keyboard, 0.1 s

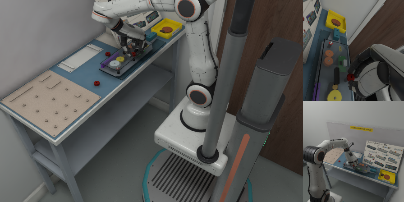R -93 804 1155, 0 100 1, 89 0 45, 14, tips 15 49 175, 34 86 177, 8 84 176, -14 59 81, -31 59 73. Base. Camera 872, 0 70 71, 100 0 0

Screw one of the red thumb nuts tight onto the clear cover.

> e10 x14 thumb 2 1 0 ring 0 1 -1
